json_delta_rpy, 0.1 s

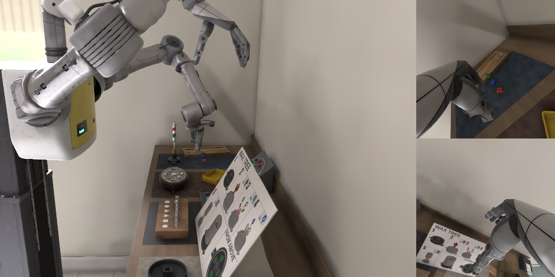R 557 -153 1358, 0 0 -100, 100 0 0, 104, tips 9 -10 133, 25 112 135, 7 113 135, -11 113 131. L 461 454 897, 1 9 -100, -4 -99 -9, 12, tips 16 -31 123, 18 -71 123, 6 -47 80, -11 -43 71. Base. Camera 585 -1156 1468, -5 95 -31, 100 6 2

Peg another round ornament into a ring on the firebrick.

{"left": {"position": {"x": -2.5, "y": 23.5, "z": -0.4}, "rotation": {"roll": 0.1, "pitch": 0.0, "yaw": 3.9}}}
